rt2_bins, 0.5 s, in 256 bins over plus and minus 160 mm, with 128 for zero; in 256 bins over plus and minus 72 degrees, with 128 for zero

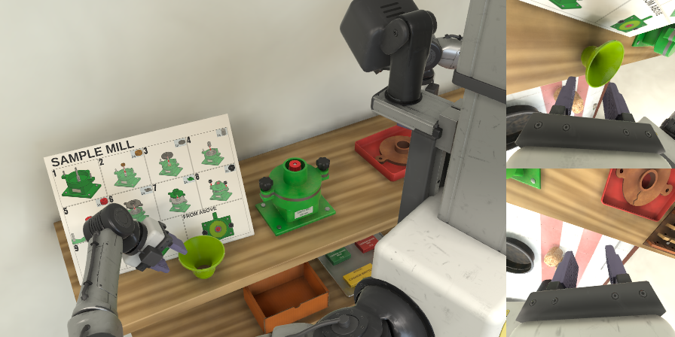R 369 -402 250, 0 0 -100, 19 -98 0, 46. L 557 178 103, -20 -58 -79, -26 -74 62, 46. Base. Camera -194 603 1026, 57 -52 -64, -70 -72 -5

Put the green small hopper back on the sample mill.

0 128 128 128 128 128 128 129 129 108 98 128 128 128 157 128 128 128
